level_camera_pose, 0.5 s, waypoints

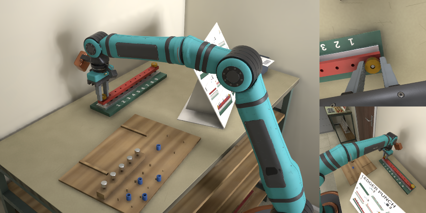R -232 807 1299, 0 100 -1, -54 0 -84, 29. Base. Camera 878, 0 55 83, 100 0 0
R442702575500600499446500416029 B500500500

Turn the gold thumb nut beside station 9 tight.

R442702575500600500401500516000
